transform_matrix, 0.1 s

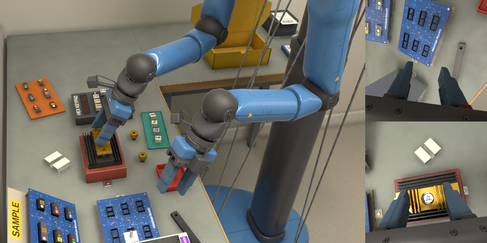R 520 21 108, 50 0 -87, -1 -100 0, 58. L 395 293 149, 43 10 -90, -89 -10 -44, 45. Base. Camera 633 949 895, -28 -73 -62, -95 29 8
right matrix: 0.867 -0.008 0.499 0.520 -0.007 -1.000 -0.004 0.021 0.499 0.000 -0.867 0.108; gripper: 0.058
left matrix: 0.135 -0.891 0.433 0.395 -0.990 -0.099 0.103 0.293 -0.049 -0.443 -0.895 0.149; gripper: 0.045
base: 0.000 0.000 0.000

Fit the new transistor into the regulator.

right matrix: 0.866 -0.008 0.499 0.520 -0.007 -1.000 -0.003 0.021 0.499 0.000 -0.866 0.104; gripper: 0.040
left matrix: 0.134 -0.891 0.433 0.394 -0.990 -0.099 0.103 0.293 -0.049 -0.443 -0.895 0.149
